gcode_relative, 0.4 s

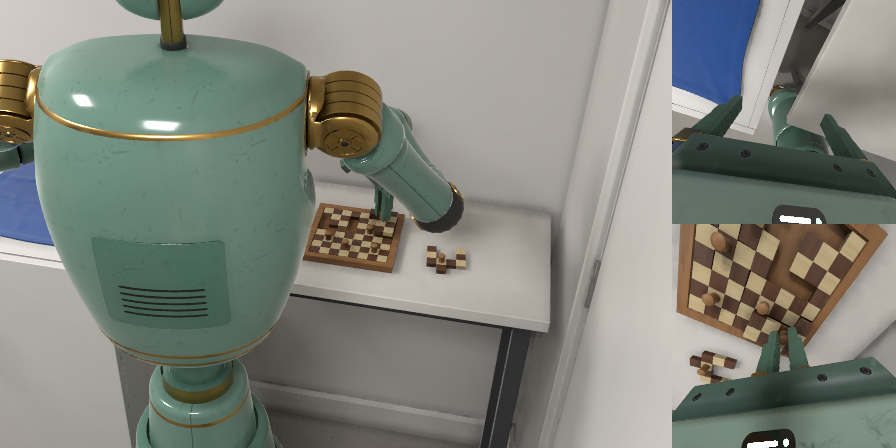R 443 -326 43, -1 0 -100, 86 51 0, 13. L 366 185 73, 0 0 -100, 0 -100 0, 110. Base. Camera -1075 -247 1119, 81 1 -59, 3 -100 3

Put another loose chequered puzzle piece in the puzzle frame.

T1 G91 G1 X0.1 Y-0.1 Z-2.5 A0.1 B-0.5 C0.5 S0.3
